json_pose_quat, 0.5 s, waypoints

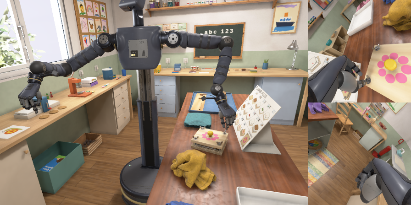R 578 -444 295, 0 -1 -100, 100 0 0, 0, tips 21 44 80, 17 48 125, 6 43 74, -10 40 66, -22 39 60. L 350 523 101, -3 7 -100, -92 -40 0, 3, tips 15 -34 125, 15 -60 126, 7 -44 74, -10 -40 66, -21 -39 59. Base. Camera 1392 246 629, -93 -12 -34, -11 99 -5
{"right": {"position": [0.578, -0.444, 0.295], "rotation": [0.002, 0.707, 0.707, -0.002], "gripper": 0.000, "thumb": [0.021, 0.044, 0.080], "index": [0.017, 0.048, 0.125], "middle": [0.006, 0.043, 0.074], "ring": [-0.010, 0.040, 0.066], "little": [-0.022, 0.039, 0.060]}, "left": {"position": [0.350, 0.523, 0.101], "rotation": [0.023, -0.835, 0.548, 0.032], "gripper": 0.003, "thumb": [0.015, -0.034, 0.125], "index": [0.015, -0.060, 0.126], "middle": [0.007, -0.044, 0.074], "ring": [-0.010, -0.040, 0.066], "little": [-0.021, -0.039, 0.059]}, "base": [0.000, 0.000, 0.000]}

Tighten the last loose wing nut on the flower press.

{"right": {"position": [0.578, -0.444, 0.294], "middle": [0.006, 0.044, 0.074], "ring": [-0.010, 0.040, 0.067]}, "left": {"position": [0.348, 0.523, 0.100], "rotation": [0.022, -0.835, 0.549, 0.032], "gripper": 0.004, "thumb": [0.015, -0.033, 0.125], "index": [0.015, -0.061, 0.126], "little": [-0.021, -0.039, 0.060]}}
